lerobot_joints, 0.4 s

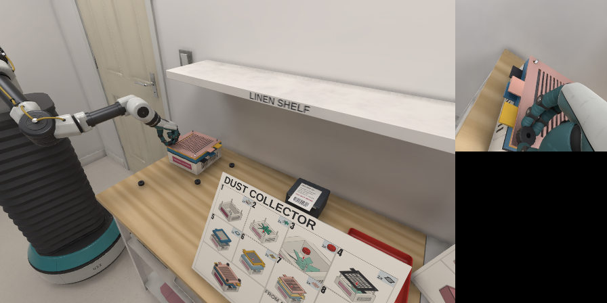R joints 10 54 86 56 -60 -4, 476 -539 115, -1 0 -100, 100 1 -1, 16, tips 15 33 123, 23 65 125, 5 64 125, -10 40 61, -21 40 55. Torso joints 376. Base. Camera 80 -1375 647, 56 62 -55, 74 -67 -1
{"j1.pos": 9.8, "j2.pos": 54.1, "j3.pos": 86.4, "j4.pos": 56.1, "j5.pos": -59.9, "j6.pos": -4.1, "grip.pos": 17, "thumb_x.pos": 15.3, "thumb_y.pos": 32.9, "thumb_z.pos": 123.3, "index_x.pos": 23.4, "index_y.pos": 65.0, "index_z.pos": 124.6, "middle_x.pos": 5.5, "middle_y.pos": 63.5, "middle_z.pos": 124.7, "ring_x.pos": -9.7, "ring_y.pos": 39.7, "ring_z.pos": 61.2, "little_x.pos": -20.9, "little_y.pos": 40.0, "little_z.pos": 55.4, "t1.pos": 375.8, "forward.pos": 0.0, "left.pos": 0.0, "turn_left.pos": 0.0}

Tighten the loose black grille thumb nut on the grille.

{"j1.pos": 12.6, "j2.pos": 41.5, "j3.pos": 90.5, "j4.pos": 16.8, "j5.pos": -74.3, "j6.pos": 42.8, "grip.pos": 1, "thumb_x.pos": 17.9, "thumb_y.pos": 53.4, "thumb_z.pos": 115.5, "index_x.pos": 21.7, "index_y.pos": 54.5, "index_z.pos": 121.2, "middle_x.pos": 5.4, "middle_y.pos": 52.5, "middle_z.pos": 120.0, "ring_x.pos": -9.7, "ring_y.pos": 40.2, "ring_z.pos": 57.7, "little_x.pos": -21.2, "little_y.pos": 41.3, "little_z.pos": 52.4, "t1.pos": 375.8, "forward.pos": 0.0, "left.pos": 0.2, "turn_left.pos": 0.0}
